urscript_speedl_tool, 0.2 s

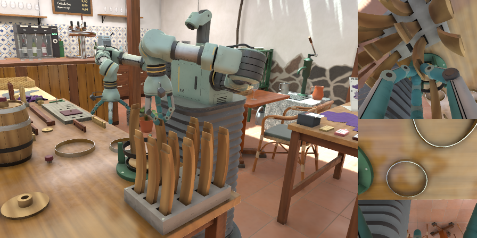R -314 395 1251, 0 100 0, -18 0 98, 142, tips 0 -108 127, 96 55 129, -95 55 129. L -52 266 844, 9 99 7, -75 11 -65, 4, tips 0 14 147, 5 -5 144, -5 -5 145. Base. Camera 545, 1 30 95, 100 -3 0

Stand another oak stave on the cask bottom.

speedl(in_tool([0.000, 0.000, 0.000, 0.00, 0.00, 0.00]), a=5) # right
rq_move(0) # right
set_thumb([0.000, 0.000, 0.000]) # right
set_index([0.000, 0.000, 0.000]) # right
set_middle([0.000, 0.000, 0.000]) # right
speedl(in_tool([-0.020, -0.026, -0.236, 0.00, -0.03, -0.26]), a=5) # left
rq_move(231) # left
set_thumb([0.000, 0.000, 0.000]) # left
set_index([0.000, 0.000, 0.000]) # left
set_middle([0.000, 0.000, 0.000]) # left
set_base([0.000, 0.000, 0.00])
